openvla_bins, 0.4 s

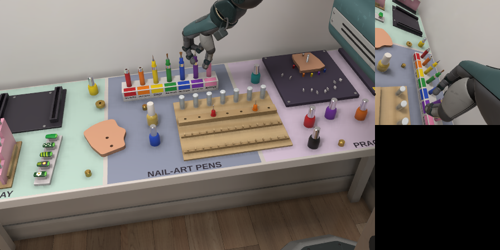R 28 -157 965, 4 73 69, -81 -38 45, 11, tips 15 28 124, 15 65 125, 6 43 74. Base. Camera 674, -5 -73 -68

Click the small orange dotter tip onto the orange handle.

198 163 120 128 136 135 29 128 128 128 128 128 128 128 128 128 128 128 128
